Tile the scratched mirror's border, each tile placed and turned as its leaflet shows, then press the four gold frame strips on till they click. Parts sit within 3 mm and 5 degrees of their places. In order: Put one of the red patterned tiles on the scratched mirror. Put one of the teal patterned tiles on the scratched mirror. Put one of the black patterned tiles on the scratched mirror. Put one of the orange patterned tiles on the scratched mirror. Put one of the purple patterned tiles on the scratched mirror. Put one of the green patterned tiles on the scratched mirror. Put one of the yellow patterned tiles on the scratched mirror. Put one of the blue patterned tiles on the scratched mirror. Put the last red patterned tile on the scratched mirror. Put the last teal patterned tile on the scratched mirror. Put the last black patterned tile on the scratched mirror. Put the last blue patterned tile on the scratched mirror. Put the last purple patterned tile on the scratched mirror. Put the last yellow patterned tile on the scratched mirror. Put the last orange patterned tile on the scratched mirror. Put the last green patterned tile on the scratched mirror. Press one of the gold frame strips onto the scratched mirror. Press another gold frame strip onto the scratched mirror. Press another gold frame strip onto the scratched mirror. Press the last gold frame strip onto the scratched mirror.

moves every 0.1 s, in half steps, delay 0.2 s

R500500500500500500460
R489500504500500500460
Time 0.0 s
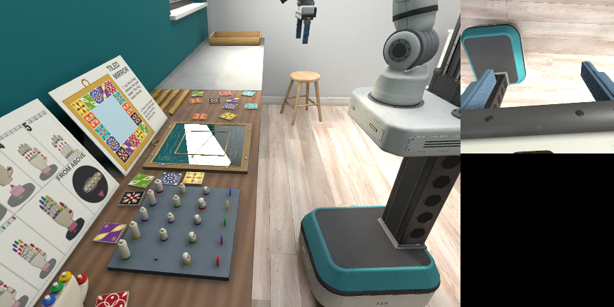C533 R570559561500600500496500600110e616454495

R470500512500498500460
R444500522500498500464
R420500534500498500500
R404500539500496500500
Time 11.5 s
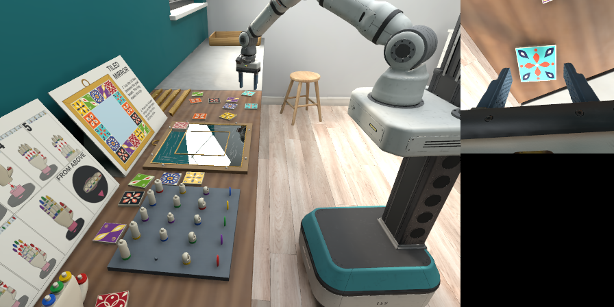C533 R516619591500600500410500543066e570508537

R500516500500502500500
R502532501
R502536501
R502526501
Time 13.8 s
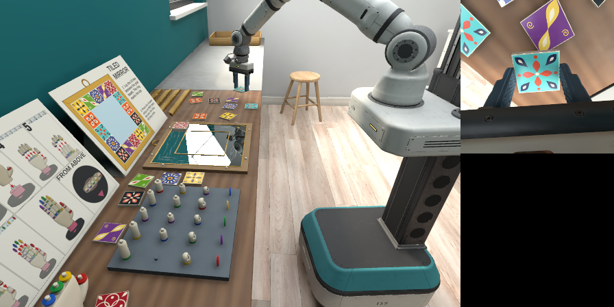C533 R506616573500600500425500566055e565502528

R446500404498532499500
R444500403498532499500
R444500403500532500500
R446498404500532500500
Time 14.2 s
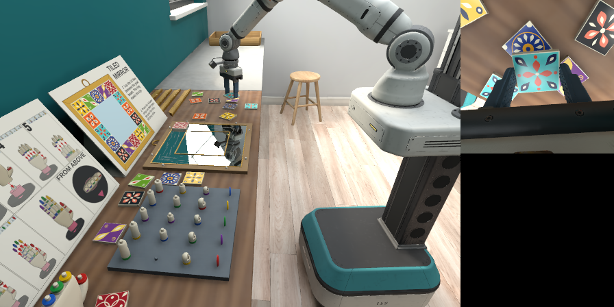C533 R494616553500600500442500582055e559500517

R447498403499532502500
R446500404499534502500
R446500404500534500500
R446500404500532500500
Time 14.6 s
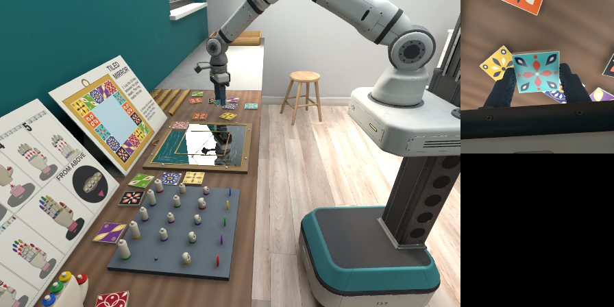C533 R483616532500600500463500593055e552501506

R446500404500532500500
R444498403499532502500
R446500404499532502500
R454510416500528500500
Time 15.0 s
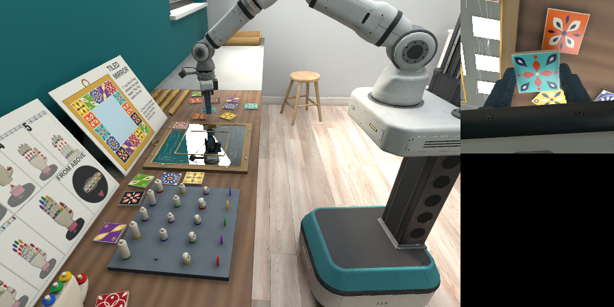C533 R471616512500600500486500599055e547505495

R462518432500524500500
R476522459499516502500
R489520481499510502500
hold
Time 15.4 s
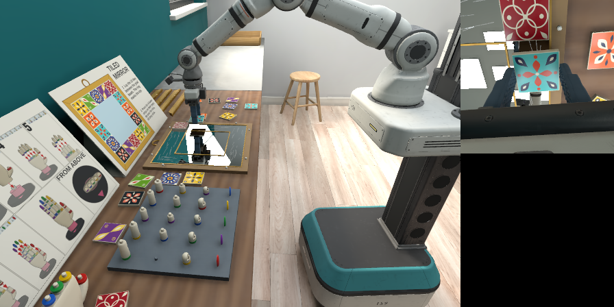C533 R462618496500600500506500600055e541511485

R499504502
hold
R502500501
hold
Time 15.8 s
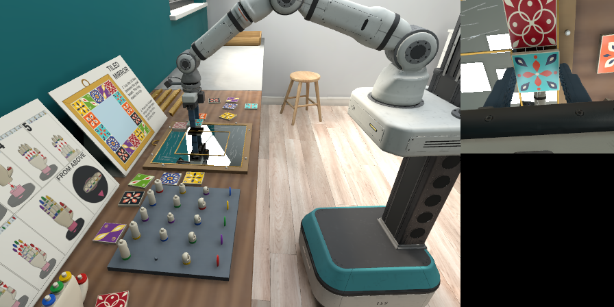C533 R461621495500600500509500600055e540514484

R500500497
R500504497
R500512497
R500514500
R500512500
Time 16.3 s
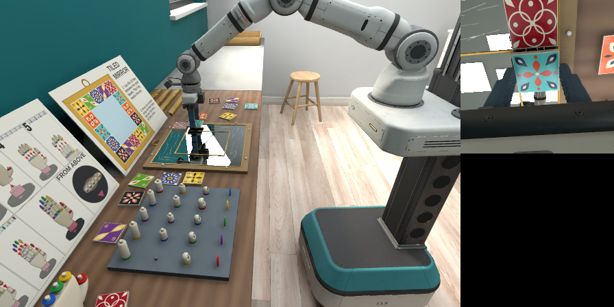C533 R461621494500600500508500600055e540514484

R500508500
hold
hold
R500500500500500500511
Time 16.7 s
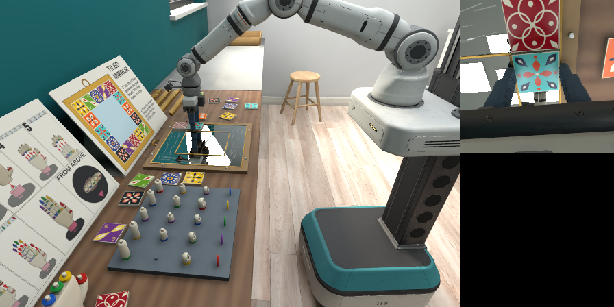C533 R461624494500600500508500600055e539516484

hold
hold
hold
hold
hold
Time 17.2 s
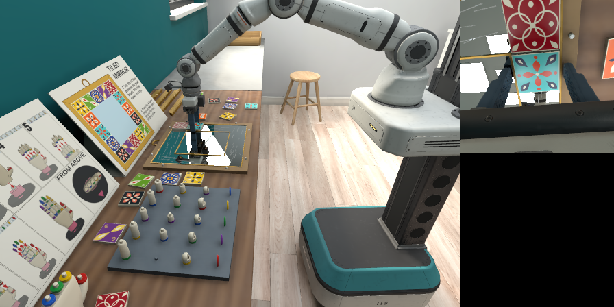C533 R461624494500600500508500600066e539516484

R502480501
R503462510
R508456542500496500500
R513468574500494500500
R516482596500492500500
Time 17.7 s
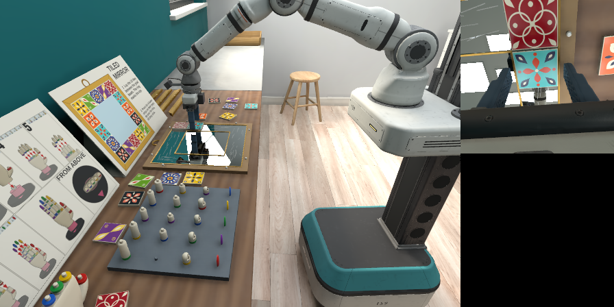C533 R461620495500600500508500600066e540513484

R520494602500492500500
R520500604500492500500
R520500604500492500500
R520500604501492498500
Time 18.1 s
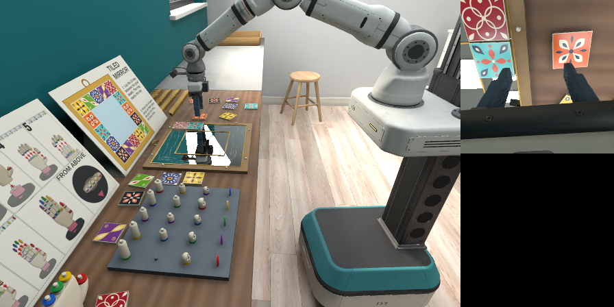C533 R464616513500600500503500600066e543511494

R517498605501494498500
R517500605500494500500
R520500604502492501500
R520498604502492501500
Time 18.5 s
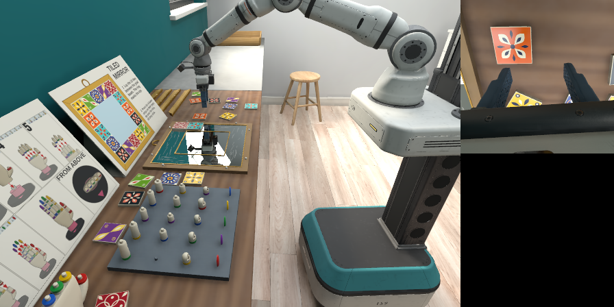C533 R468616532500600500498500600066e545515505

R520500602500492500500
R516506594500494500500
R514512579500494500500
R511516551
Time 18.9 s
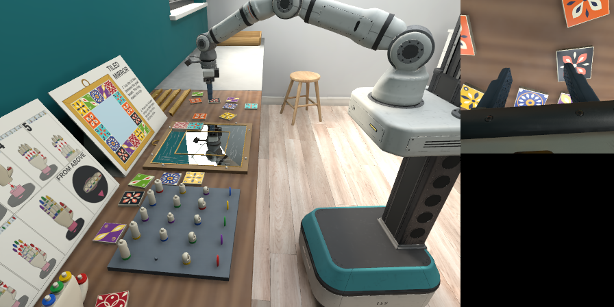C533 R472616557500600500492500600066e548521517

R505518526502498501500
R501512508
hold
hold
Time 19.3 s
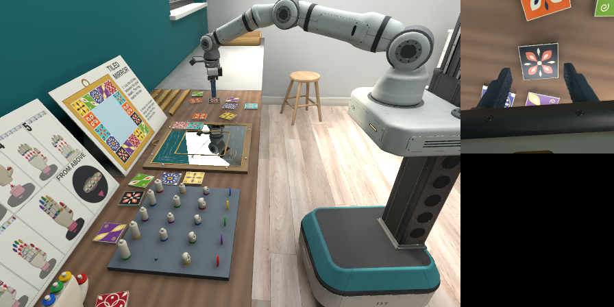C533 R474619568500600500489500599066e550529523

hold
hold
R500516500
R502530501
R502534501
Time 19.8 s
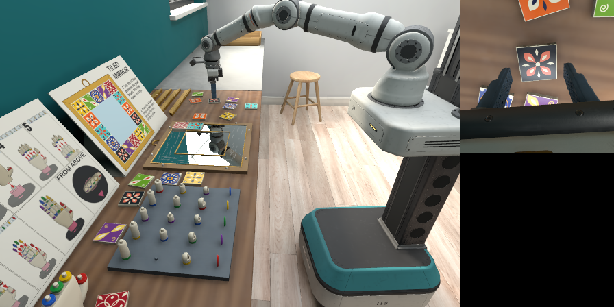C533 R474619569499600500489500599066e550530523

R500524503
R500516500
R500510500500500500482
R500504500
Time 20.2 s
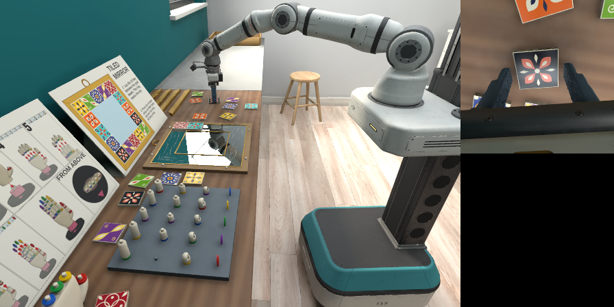C533 R475625569500600500489500599066e549534523

R500502500
hold
hold
hold
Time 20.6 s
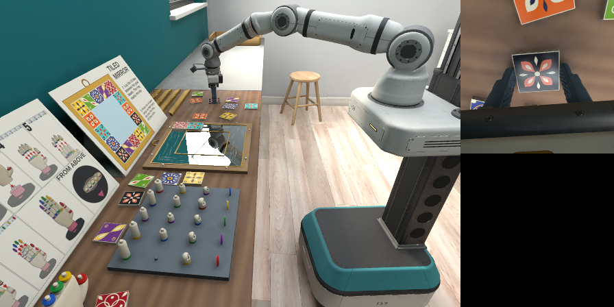C533 R474627569500600500489500599056e549535524

R500500500500500500492
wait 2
R501480498
R502460491500502500500
R507444462500504500500
R514448430500506497500
R520464404501508498500
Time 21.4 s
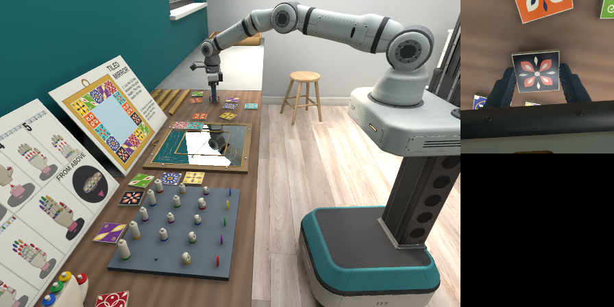C533 R475623568499600500489500599055e549531523

R522486390500508500500
R523496389498508499500
R523498389498508499500
R522498388500508500500
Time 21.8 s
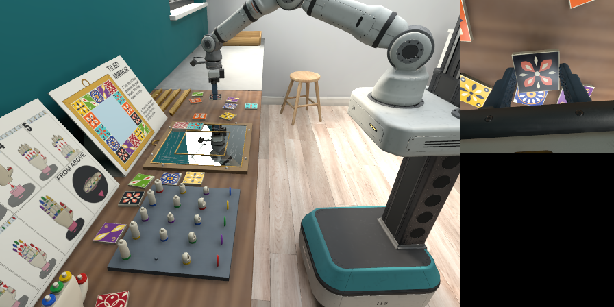C533 R477616553500600501494499600055e550511513

R522498388500506500500
R522498388498506499500
R522500388498508499500
R522500388500508500500
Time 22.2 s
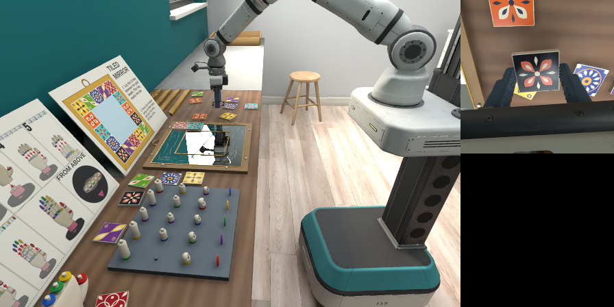C533 R483616527500600501500499600055e551500501

R522500390500508500500
R520508404498506499500
R516516421497506500500
R510522452
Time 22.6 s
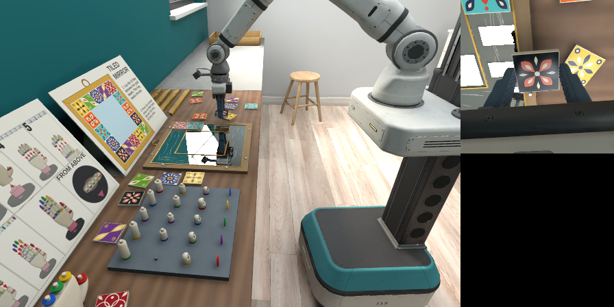C533 R487616503500600501506499600055e552492489

R504520478500502500500
R502514494
hold
hold
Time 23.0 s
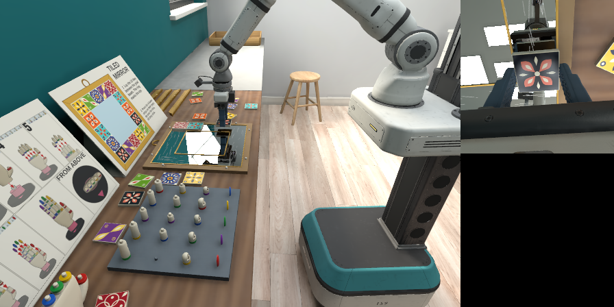C533 R489620492500600500509500600055e551492483

hold
hold
R500500500
R500504500
R500510500
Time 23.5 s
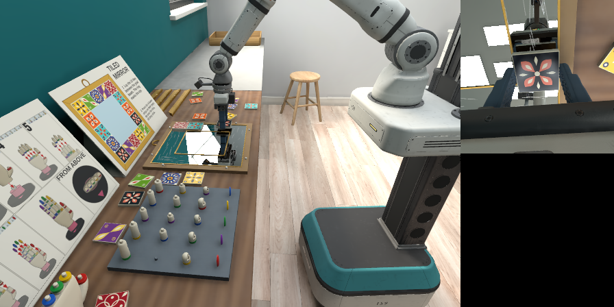C533 R489621492500600500509500600055e551493483

R500514500
R500512500
R500508500
R500504500
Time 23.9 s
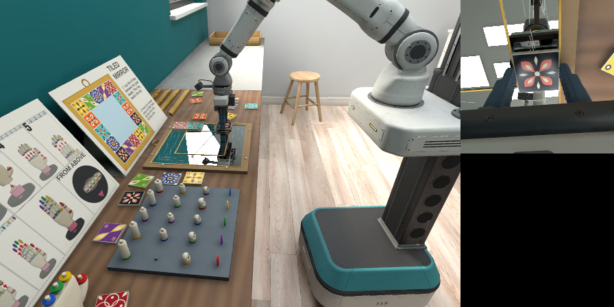C533 R489623492500600500509500600055e550494483

hold
hold
R500500500500500500511
hold
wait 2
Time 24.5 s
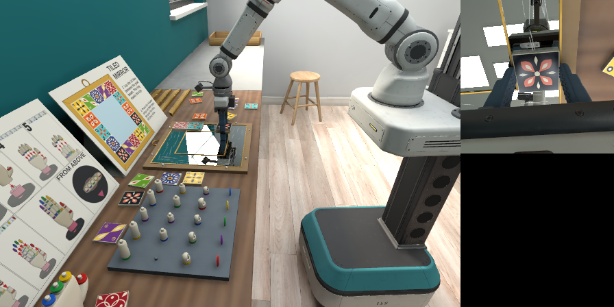C533 R489624492500600500509500600055e550495483

hold
hold
R499480502
R494462508
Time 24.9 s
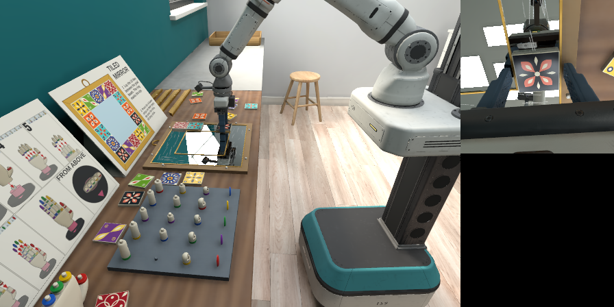C533 R489624492500600500509500600066e550495483

R475458532500498500500
R451468556
R436484572500498500500
R432494577500498500500
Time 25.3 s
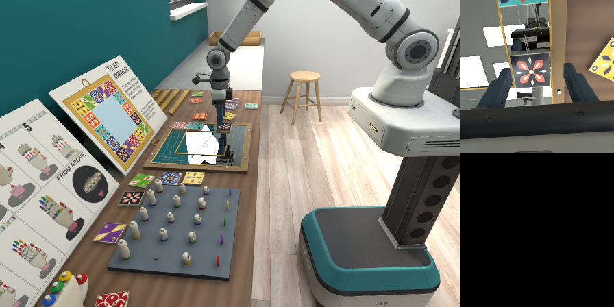C533 R487618494500600500508500600066e551493484

R433500579500498500500
R433502579500498500500
R439506572
R448512561502498501500
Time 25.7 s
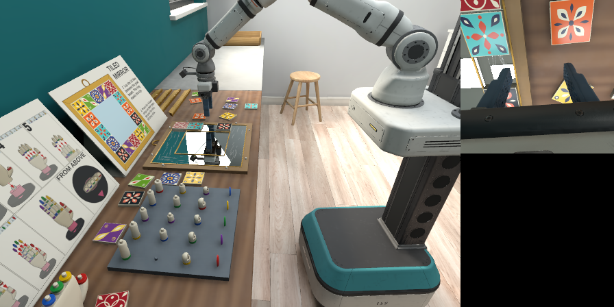C533 R472616512501600500507500600066e547503492

R465516539
R482518519500498503500
R495512506
hold
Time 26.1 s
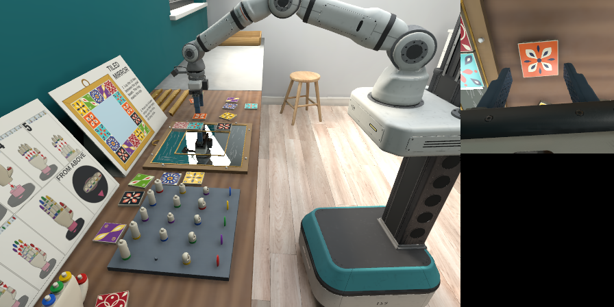C533 R462618523501600500505500600066e542517499

R500500500500500500500
hold
hold
R500514500
R500528500500502500500
